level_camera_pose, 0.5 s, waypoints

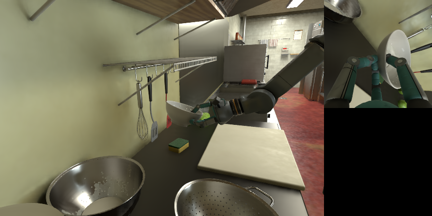R 107 246 704, -90 35 27, 16 -32 93, 1, tips 0 -8 143, 6 5 144, -8 -4 141. Camera 485, -1 27 96, 100 4 0
R527562426410535527516468593001t500500500i500500500m500500500

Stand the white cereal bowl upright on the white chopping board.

R565576464427541554538458583029t500524483i477469468m531503482
